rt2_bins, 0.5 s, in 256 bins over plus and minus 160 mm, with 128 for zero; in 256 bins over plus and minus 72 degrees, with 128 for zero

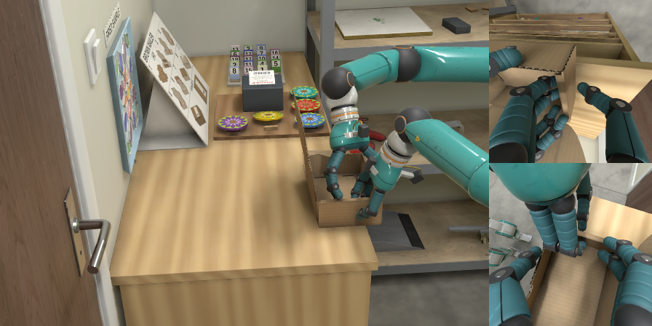R 580 66 71, -14 54 -83, 93 35 7, 90, tips 0 -54 145, 12 57 145, -12 51 147. L 583 105 48, 35 -21 -91, 7 98 -20, 20, tips 0 19 145, 12 -18 146, -12 -18 147. Base. Camera 820 1253 801, 0 -88 -48, -100 2 -4

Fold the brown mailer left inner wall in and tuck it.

0 128 128 128 128 128 128 75 128 127 129 128 128 128 128 129 128 128 133 155 100 155 119 255 128 116 124 128 138 125 128 138 125 128 128 128
